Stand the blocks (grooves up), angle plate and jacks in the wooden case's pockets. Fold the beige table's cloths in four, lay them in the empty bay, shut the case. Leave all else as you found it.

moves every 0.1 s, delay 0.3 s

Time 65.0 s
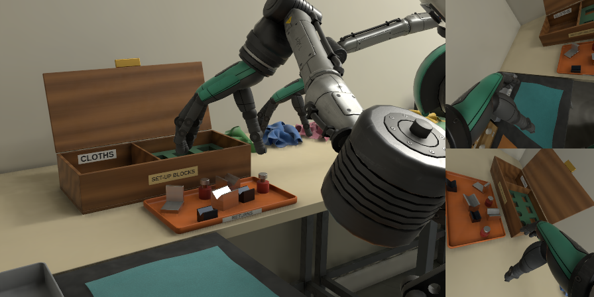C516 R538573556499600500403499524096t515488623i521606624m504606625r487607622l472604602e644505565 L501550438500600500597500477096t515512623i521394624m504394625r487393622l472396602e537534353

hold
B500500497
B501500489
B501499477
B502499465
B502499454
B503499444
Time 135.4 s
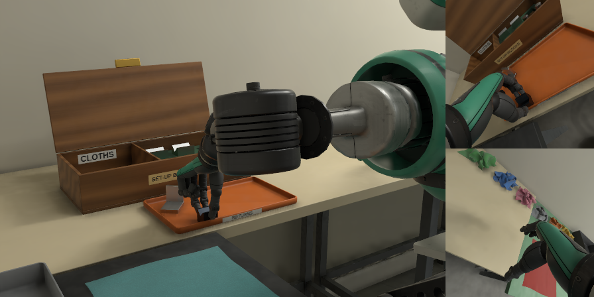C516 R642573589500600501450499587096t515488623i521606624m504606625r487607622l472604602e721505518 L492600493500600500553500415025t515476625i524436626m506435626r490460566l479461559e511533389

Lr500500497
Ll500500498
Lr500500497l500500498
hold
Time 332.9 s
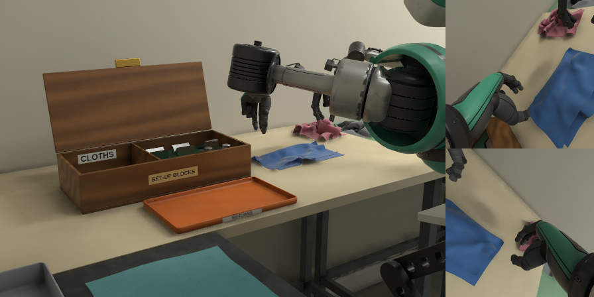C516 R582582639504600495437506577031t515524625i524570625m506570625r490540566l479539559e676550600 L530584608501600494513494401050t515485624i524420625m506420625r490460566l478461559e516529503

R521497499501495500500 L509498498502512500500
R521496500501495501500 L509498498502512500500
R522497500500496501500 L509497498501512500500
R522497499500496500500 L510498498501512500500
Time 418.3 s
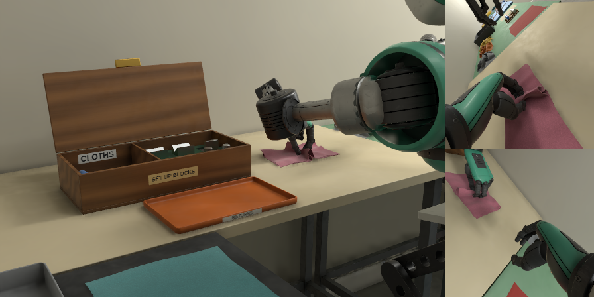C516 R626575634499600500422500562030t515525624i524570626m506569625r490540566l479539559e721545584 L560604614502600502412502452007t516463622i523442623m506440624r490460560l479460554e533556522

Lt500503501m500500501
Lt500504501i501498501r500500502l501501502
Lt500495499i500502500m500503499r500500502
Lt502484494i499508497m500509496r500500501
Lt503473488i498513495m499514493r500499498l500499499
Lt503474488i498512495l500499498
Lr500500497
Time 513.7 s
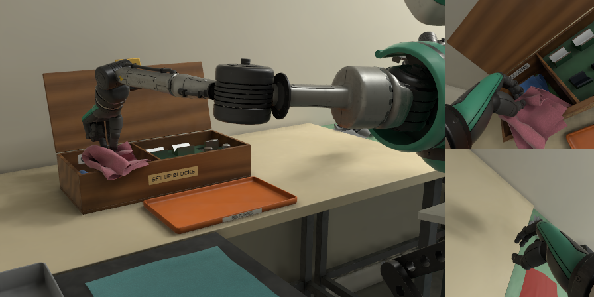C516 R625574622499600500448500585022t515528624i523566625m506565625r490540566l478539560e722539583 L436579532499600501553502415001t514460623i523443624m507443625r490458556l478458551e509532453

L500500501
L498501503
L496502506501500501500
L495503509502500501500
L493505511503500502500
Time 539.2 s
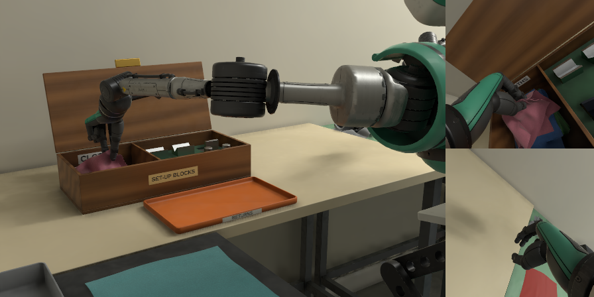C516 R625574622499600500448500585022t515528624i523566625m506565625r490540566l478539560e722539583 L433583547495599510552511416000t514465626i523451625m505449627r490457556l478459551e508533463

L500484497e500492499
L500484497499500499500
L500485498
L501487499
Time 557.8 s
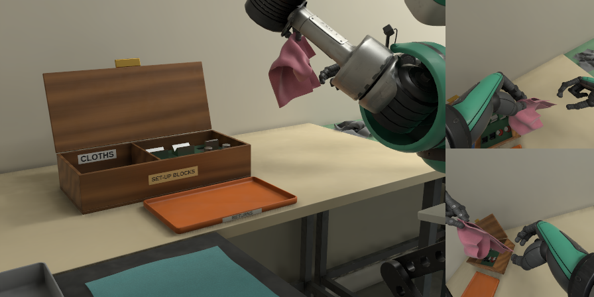C516 R576549608419530450448500585028t515525625i524568626m506568625r490540566l479539560e710547591 L550518595515598509553500415000t514465626i523451625m505449627r490457556l478459551e526495493

R486501493
R491500495
R497501498500501500500
hold
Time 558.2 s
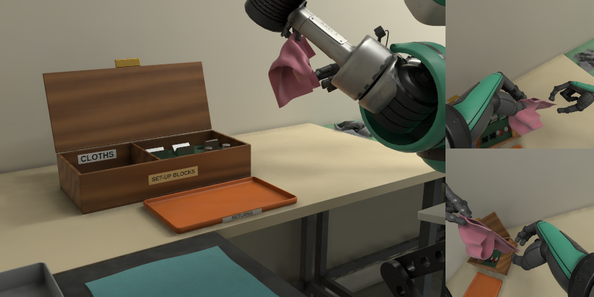C516 R568549604419530450448500585028t515525625i524568626m506568625r490540566l479539560e704548594 L550518595515598509553500415000t514465626i523451625m505449627r490457556l478459551e526495493

hold
hold
Rt500502500i500498500m500499500
Rt500506500i500494500m500495500
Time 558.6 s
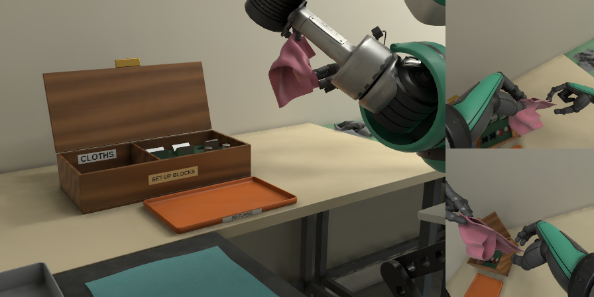C516 R567550604418530451448500586028t515525625i524568626m506568625r490540566l479539560e702548594 L550518595515598509553500415000t514465626i523451625m505449627r490457556l478459551e526495493

hold
Rt500505500i500494500m500495500
Rt500505500i500494500m500495500
Rt500505500i500494500m500495500
Rt500505500i500494500m500495500 Li498507497
Rt500505500i500494500m500495500
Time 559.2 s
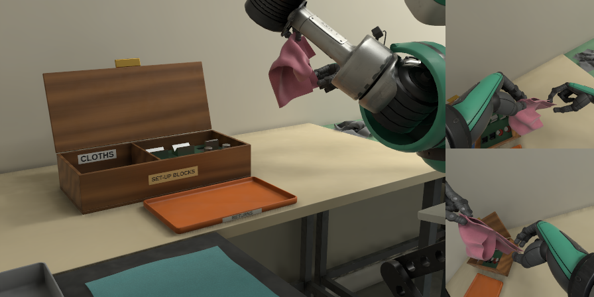C516 R567550604418530451448500586017t515531625i524562626m506563625r490540566l479539560e702548594 L550518595515598509553500415000t514465626i523451625m505449627r490457556l478459551e526495493

Rt500505500i500493500m500495500
Rt500505500i500493499m500494500 Li499506497
Rt500506500i500493499m500494500 Li499506497
Rt500507499m500494499
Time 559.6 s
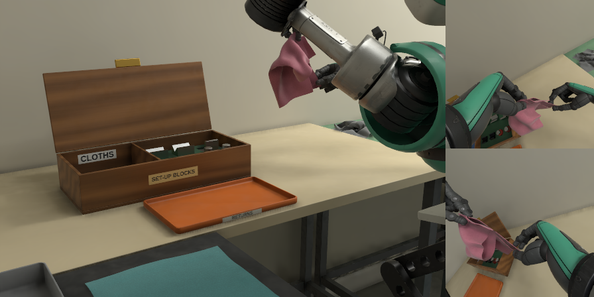C516 R567550604418530451448500586004t515537625i524555626m506557626r490540566l479539560e702548594 L550518595515598509553500415000t513465626i523451625m505449627r490457556l478459551e526495493

Rm500494499
Rt500509497i498496498m500496498 Li498506497
Rt501515495i497493497m499493496r500500497l500500498
Rt502521492i496490496m499491494
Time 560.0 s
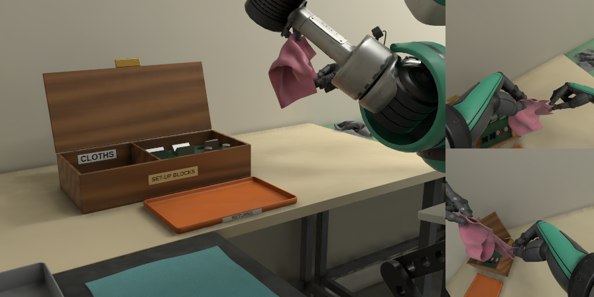C516 R567550604418530451448500586000t515539626i525550626m506552626r490540566l479539560e702548594 L550518595515598509553500415000t514465626i523451625m505449627r490457556l478459551e526495493

Rm499491495r500500497l501500497
Rr500500497l501501497
Rr500500497
Rr500500497l500500498
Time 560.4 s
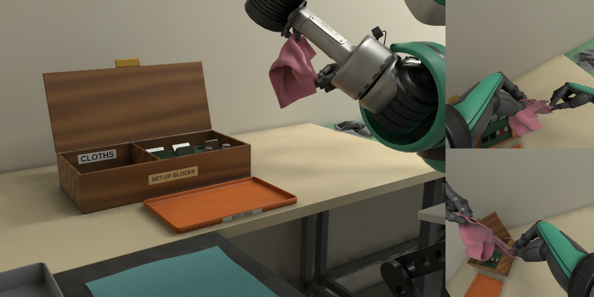C516 R567550604418530451448500586000t515539626i524548625m506550626r490540564l479539558e702548594 L550518595515598509553500415000t514465626i523451625m505449627r490457556l478459551e526495493

Rr500500497l500500498
Rl500500498
Rr500501497l500501498
Rl500501498
Rl500501498
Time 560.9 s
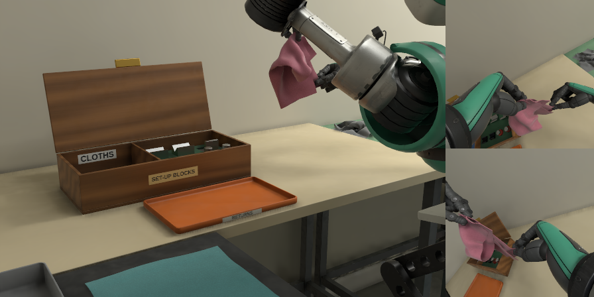C516 R567550604418530451448500586000t515540625i523549625m506549625r490540559l479540554e702548594 L550518595515598509553500415000t513465626i523451625m505449627r490457556l478459551e526495493

R500499499r499501499
R501498500501500499500l500501499 L499499499501500499500
R502496501502500497500r500501499 L497500498501500497500
R505493503503500495500r500501499 L495501496502500496500
R507490504504500493500 L493503495504500494500
R508486505506500491500 L491504495505500492500
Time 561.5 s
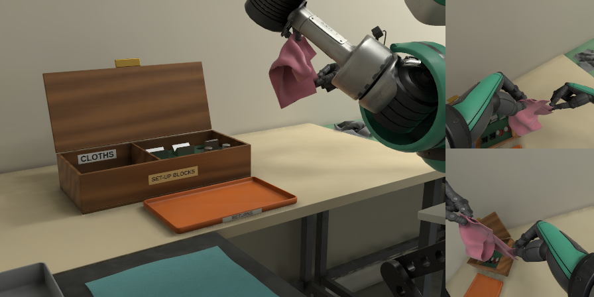C516 R567549604418530451448500586000t515540625i523549625m506549625r490542557l478541551e702548594 L550518595515598509553500415000t513465626i523451625m505449627r490457556l478459551e526495492

R509483505507500489500 L489505494506500491500
R508481506507499489500 L490506494506500491500
R508481505507499488500 L491508495506500491500
R507480504507500488500 L492509496505500490500
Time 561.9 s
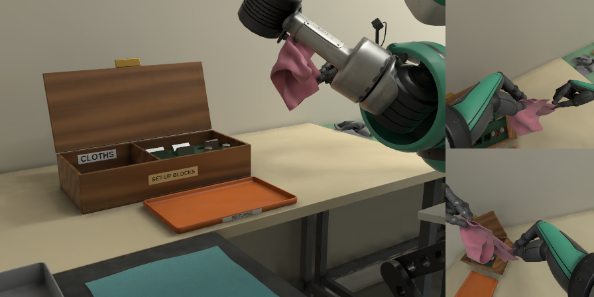C516 R570546605421540453448500586000t515540625i523549625m506549625r490543556l478542551e703544595 L548519594523596514553500415000t514465626i523451625m505449627r490457556l478459551e522499488

R507479504507500488500 L493510496505500490500
R505478503507500489500 L494510496506500490500
R503478503507500489500e488479503 L495510497506500491500
R502478502507500489500 L497511498506500491500
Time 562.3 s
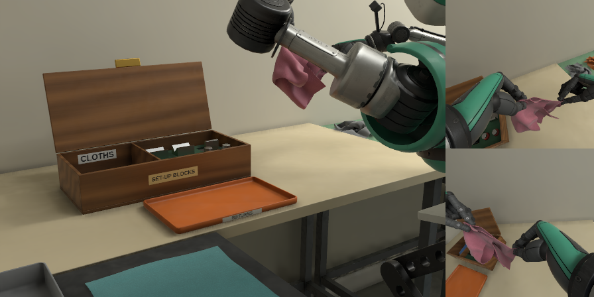C516 R573539608429556457448500585000t515540625i524549625m506549625r490543556l478542551e701538596 L545522593535591522553500415000t514465626i523451625m505449627r490457556l478459551e517505482

R501478501508500488500 L498511499506500490500
R500477501508500488500 L499512500506500490500
R498477500507500488500 L499511500506500490500
R497478499507500489500 L501511501506500491500e496510489
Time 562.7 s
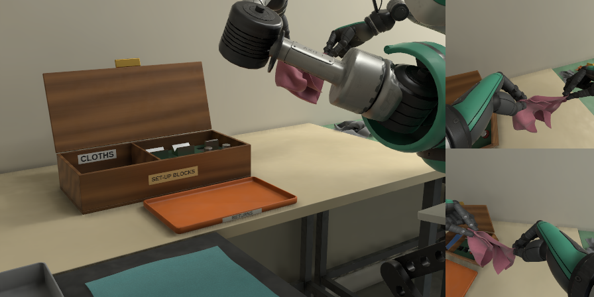C516 R575531609439570463448500585000t515540625i524549625m506549625r490543556l478542551e696531597 L543526592547584529552500415000t514465626i523451625m505449627r490457556l478459551e513511477

R496479498507500489500 L503511501506500491500
R495479498508500489500 L504511502506500491500
R494479498507500488500 L505511503505500490500
R493480497507500488500 L505510504506500490500
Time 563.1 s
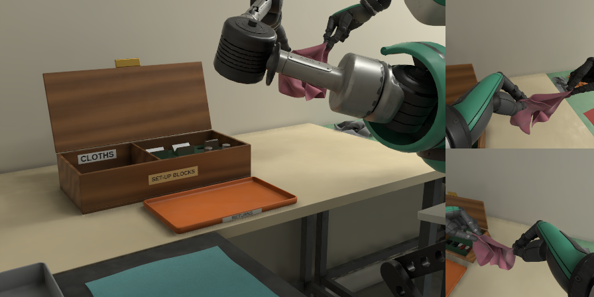C516 R575523609452582471448500585000t515540625i524549625m506549625r490543556l478542551e688523597 L544530592558574535552500415000t514465626i523451625m505449627r490457556l478459551e511517473

R492481496507500489500 L506509504506500490500
R491481495508500489500 L507509504506500491500
R491483495507500489500 L509507504505500491500
R491486496506500491500 L508506504505500493500
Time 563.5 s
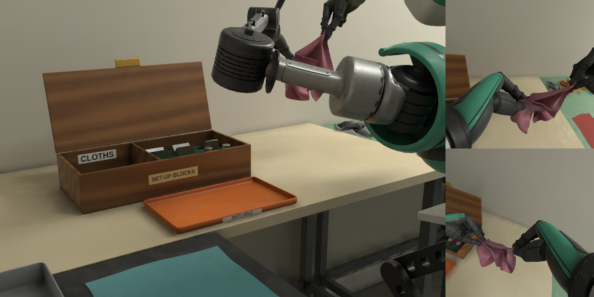C516 R573515609466592479448500585000t515541625i524549625m506548625r490543556l478542551e677514596 L546534594567562541552499415000t513465626i523451625m505449627r490457556l478459551e509521471

R493490497504500493500 L506505504504500494500t503478493i499504498m501510495
R496492498503500496500 L504503503t502490496i501494501m501500497r500501503l500500501
R498495499502500498500 L503502501501500498500t502506499i501483501m501486499r500501504l501501503
Lt501513499i501478501m500481499r500502508l501502505
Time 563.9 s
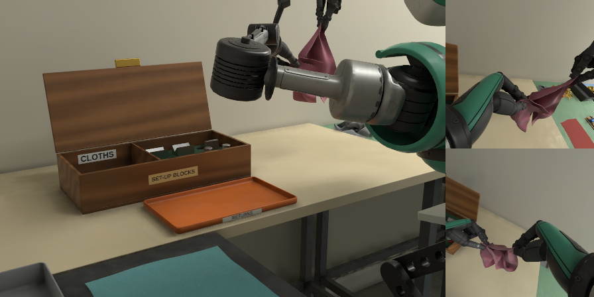C516 R570509607480597488448500585000t515541625i524549625m506548625r490543556l478542551e667506592 L550537596574550545552500415000t513465626i523451625m505449627r490457556l478459551e508525470

L501500500t501518500i500480499m500481500r500501504l500501504
Lt500511500i500489499m500490500
Lr500500502l500500502
hold
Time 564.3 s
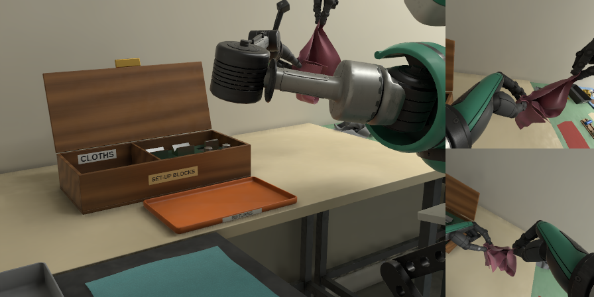C516 R569507607484598491447500585000t515541625i524549625m506548625r490543556l478542551e663503590 L551538596576547546552500415016t515468625i524438627m506437626r490459560l479460554e508526470

Lt500499500
Lt500499500r500500502l501500502
hold
hold
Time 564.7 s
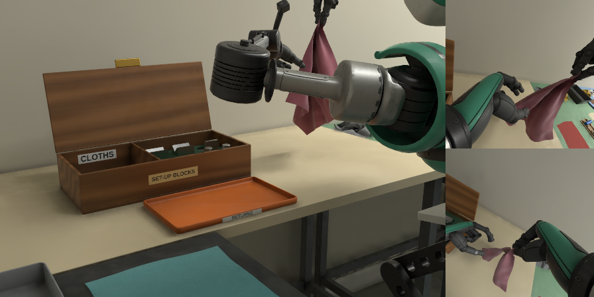C516 R568507607484598491448499585000t515541625i524549625m506548625r490543556l478542551e664503590 L551538597576547546552500415037t515479625i524428626m506427626r490459564l478460557e508526471

L498499498l500501501
L496499497
R500499499 L491499494
L486498491
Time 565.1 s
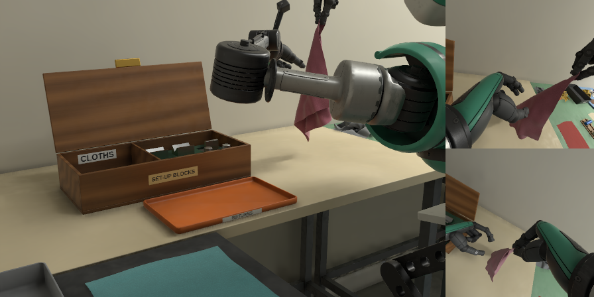C516 R568507607484598491448499585000t515541625i524549625m506548625r490543556l478542551e664503590 L551537597576547546552500415036t515479625i524427626m506427626r490459566l479460559e508526471

L480498488
L477501487
L476507488
L476513490
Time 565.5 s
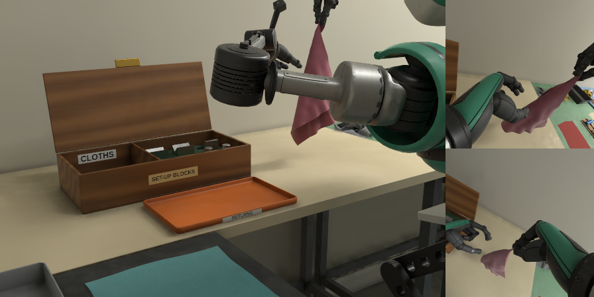C516 R569507607484598491448500585000t515541625i524549625m506548625r490543556l478542551e663503590 L548537594576547546552500415036t515479625i524427626m506427626r490459566l478461560e508527468

L478517492
L479520494
L483519495500499500500e500506494
Re502497499 L486516496e500503494
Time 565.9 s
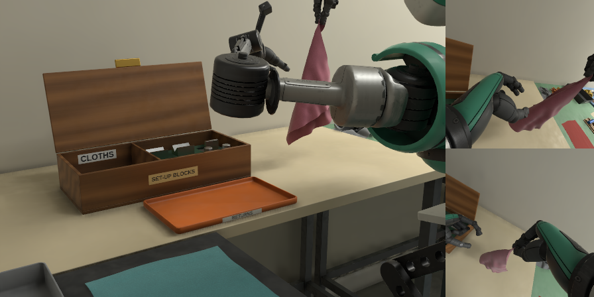C516 R568507607484598491448499585000t515541625i524549625m506548625r490543556l478542551e663503590 L539539590576546546552500415036t515479625i524427626m506427626r490459566l478461560e508531463

L491510497
L494504498
L498504498
hold
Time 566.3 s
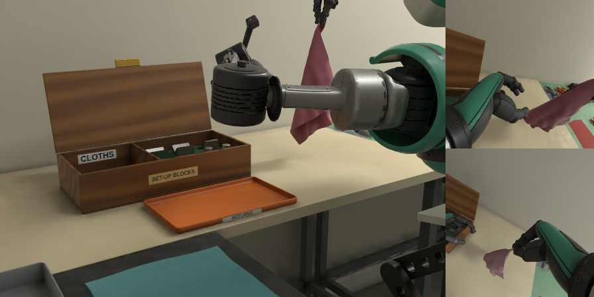C516 R568508607484598490447500585000t515541625i524549625m506548625r490543556l478542551e663503590 L531547588576546546553499415036t515479625i524427626m506427626r490459566l478461560e508534460

hold
hold
hold
hold
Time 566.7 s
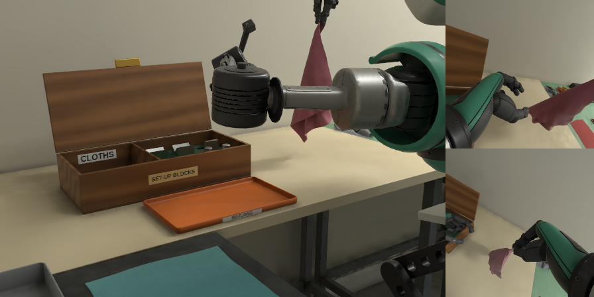C516 R568507607484598491448499585000t515541625i524549625m506548625r490543556l478542551e664502590 L530549587575546546553500415036t515479625i524427626m506427626r490459566l478461560e508534459

hold
L501499500
hold
hold
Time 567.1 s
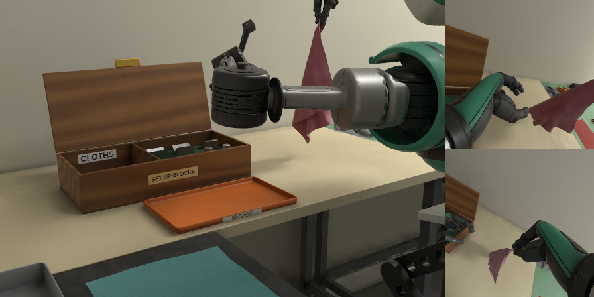C516 R568507607484598491448499585000t515541625i524549625m506548625r490543556l478542551e664502590 L530549587575546546553500415036t515479625i524427626m506427626r490459566l478461560e508534459

hold
hold
hold
hold
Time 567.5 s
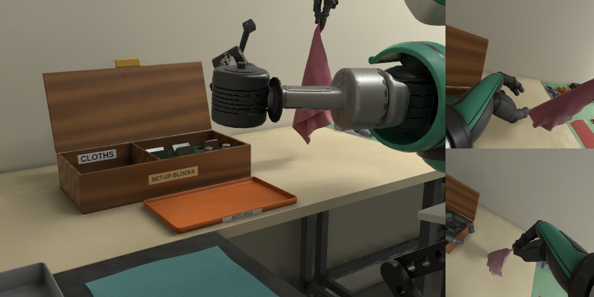C516 R568507607484598491448499585000t515541625i524549625m506548625r490543556l478542551e664502590 L530548587575546546553500415036t515479625i524427626m506427626r490459566l478461560e508534459

hold
hold
hold
hold
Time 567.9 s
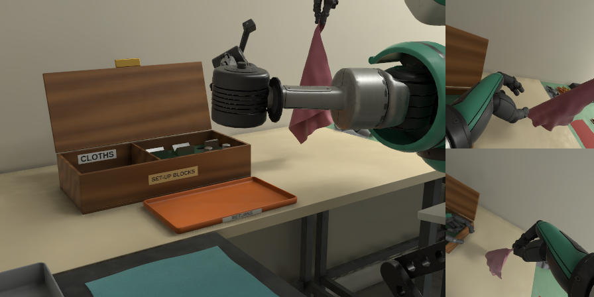C516 R568507607484598491448499585000t515541625i524549625m506548625r490543556l478542551e664502590 L530548587575546546553500415036t515479625i524427626m506427626r490459566l478461560e508534459

hold
hold
hold
hold
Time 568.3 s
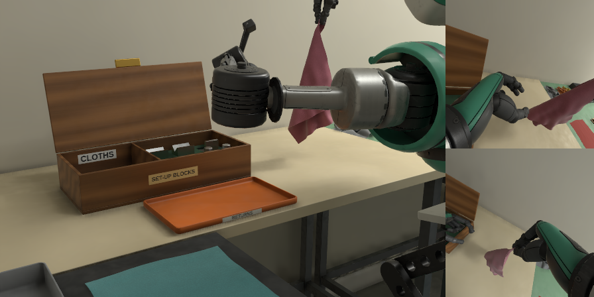C516 R568507607484598491448499585000t515541625i524549625m506548625r490543556l478542551e664502590 L530548587575546546553500415036t515479625i524427626m506427626r490459566l478461560e508534459

hold
hold
hold
hold
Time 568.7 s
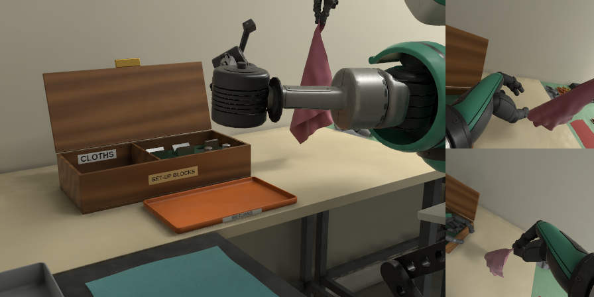C516 R568507607484598491448499585000t515541625i524549625m506548625r490543556l478542551e664502590 L530548587575546546553500415036t515479625i524427626m506427626r490459566l478461560e508534459

hold
hold
hold
hold
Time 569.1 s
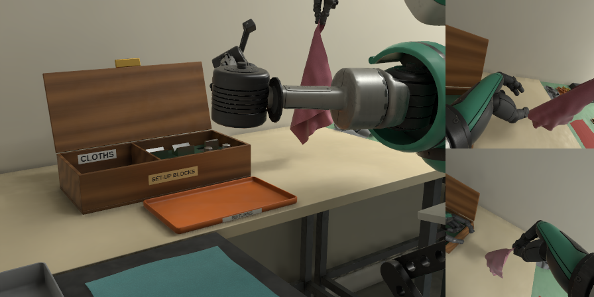C516 R568507607484598491448499585000t515541625i524549625m506548625r490543556l478542551e664502590 L530548587575546546553500415036t515479625i524427626m506427626r490459566l478461560e508534459

hold
hold
hold
hold
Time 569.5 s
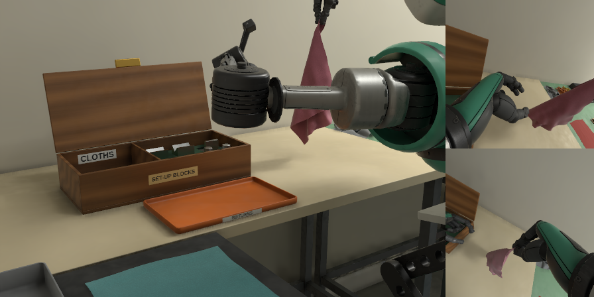C516 R568507607484598491448499585000t515541625i524549625m506548625r490543556l478542551e664502590 L530548587575546546553500415036t515479625i524427626m506427626r490459566l478461560e508534459

hold
hold
hold
hold
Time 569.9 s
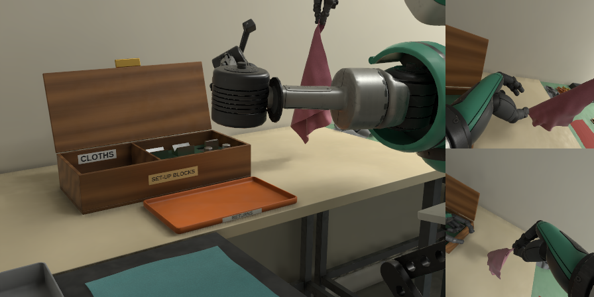C516 R568507607484598491448499585000t515541625i524549625m506548625r490543556l478542551e664502590 L530548587575546546553500415036t515479625i524427626m506427626r490459566l478461560e508534459

hold
hold
hold
hold
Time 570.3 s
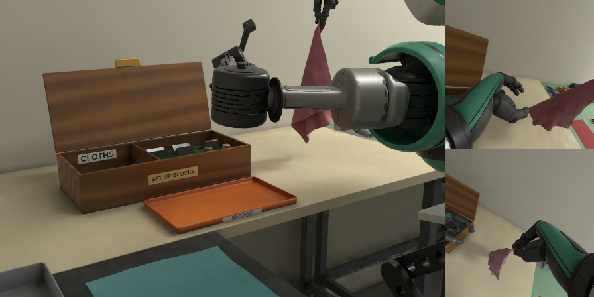C516 R568507607484598491448499585000t515541625i524549625m506548625r490543556l478542551e664502590 L530548587575546546553500415036t515479625i524427626m506427626r490459566l478461560e508534459

R501500500500501499500
R501500500501502497500
R502499500501503496500
R502499501502504494500
R504500501502507491500
R504500502503508489500
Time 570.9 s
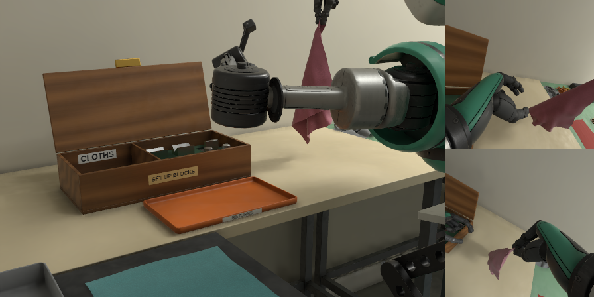C516 R569507607485598491449500586000t515541625i524549625m506548625r490543556l478542551e663502590 L530548587575546546553500415036t515479625i524427626m506427626r490459566l478461560e508534459

R504500502503509489500
R504500502503508488500
R504500501503509488500
R504501502504509488500e483489485
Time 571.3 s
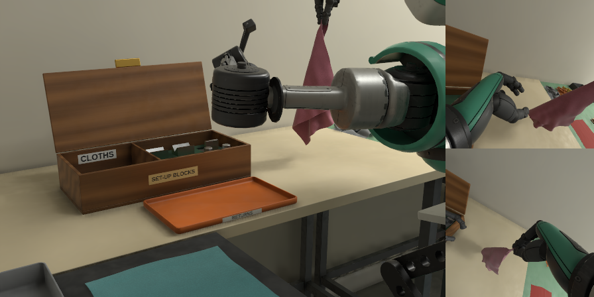C516 R570507608495600494456503590000t515541625i524549625m506548625r490543556l478542551e659499587 L530548587575546546553500415036t515479625i524427626m506427626r490459566l478461560e508534459

R504501502504509488500e485486482
R505501502503508488500e485488483
R505500502503508489500e484491484
R505501502503509489500e482493483
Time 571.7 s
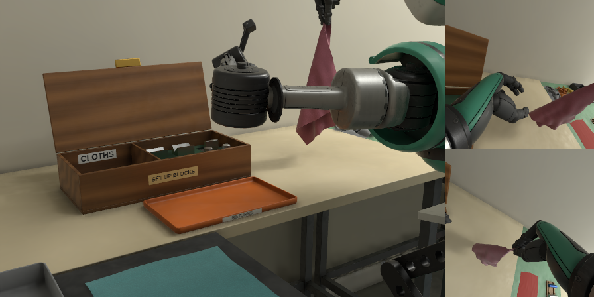C516 R573508609511599498468505595000t515541625i524549625m506548624r490543556l478542551e652495582 L530548587575546546553500415036t515479625i524427626m506427626r490459566l478461560e508534459

R504501503503509488500e480496483
R503500503503508488500
R504500502503508488500
R505502502503509488500e478501482
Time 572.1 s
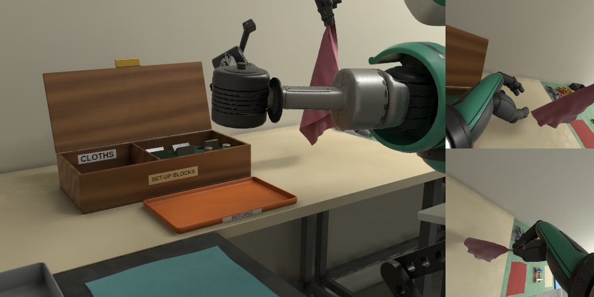C516 R575508610527596500480506598000t515541625i524549625m506547624r490543556l478542551e646491575 L530549587575546546553500415036t515479625i524427626m506427626r490459566l478461560e508535459

R505502503503509488500e478499477
R504501503503508489500e477500476
R503501502503507490500e478503479
R503500501503506492500
